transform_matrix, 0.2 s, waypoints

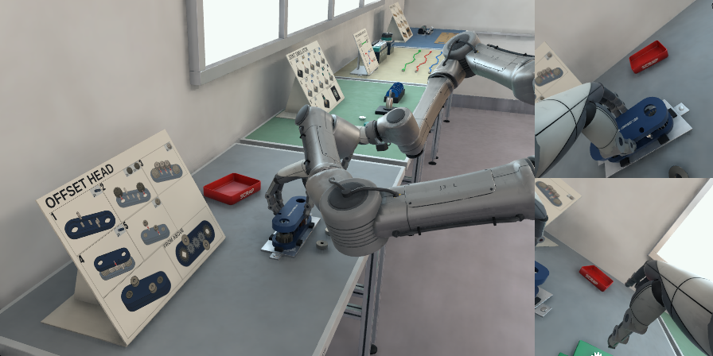R 633 -296 114, 49 -5 -87, 87 -9 49, 67, tips 9 -6 134, 16 106 136, 7 47 80, -11 44 71. L 659 -67 70, 0 0 -100, -100 6 0, 52, tips 13 -16 134, 25 -83 135, 7 -84 135, -11 -84 131. Base. Camera 349 1083 654, 29 -88 -39, -95 -31 1
right matrix: 0.099 0.868 0.487 0.633 0.995 -0.089 -0.045 -0.296 0.004 0.489 -0.872 0.114; gripper: 0.067; thumb: 0.009 -0.006 0.134; index: 0.016 0.106 0.136; middle: 0.007 0.047 0.080; ring: -0.011 0.044 0.071
left matrix: -0.063 -0.998 0.001 0.659 -0.998 0.063 -0.001 -0.067 0.001 -0.001 -1.000 0.070; gripper: 0.052; thumb: 0.013 -0.016 0.134; index: 0.025 -0.083 0.135; middle: 0.007 -0.084 0.135; ring: -0.011 -0.084 0.131
base: 0.000 0.000 0.000

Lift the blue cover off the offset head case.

right matrix: 0.100 0.868 0.487 0.633 0.995 -0.089 -0.045 -0.296 0.004 0.489 -0.872 0.114; gripper: 0.073; thumb: 0.009 -0.010 0.133; index: 0.016 0.113 0.135
left matrix: -0.063 -0.998 0.001 0.658 -0.998 0.063 0.000 -0.067 0.000 -0.001 -1.000 0.072; gripper: 0.037; thumb: 0.017 -0.060 0.120; index: 0.023 -0.058 0.129; middle: 0.006 -0.069 0.131; ring: -0.011 -0.078 0.130
